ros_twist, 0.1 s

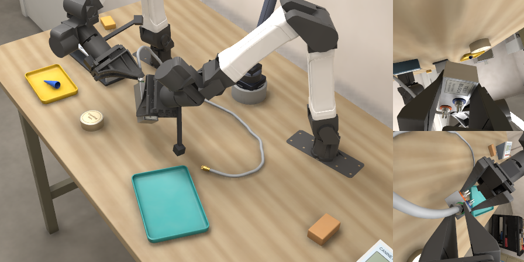R 289 -137 147, -6 81 -59, 25 58 77, 17. L 332 -69 79, 1 -87 -50, 87 -24 44, 45. Camera 1099 814 1013, -56 -52 -65, -68 73 1

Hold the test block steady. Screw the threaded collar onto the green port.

right_twist: {linear: {x: -0.001, y: -0.001, z: -0.003}, angular: {x: 0.87, y: 1.06, z: -1.10}}
right_gripper: {position: 0.014}
left_twist: {linear: {x: 0.004, y: 0.002, z: -0.001}, angular: {x: 0.00, y: 0.00, z: 0.00}}
left_gripper: {position: 0.035}
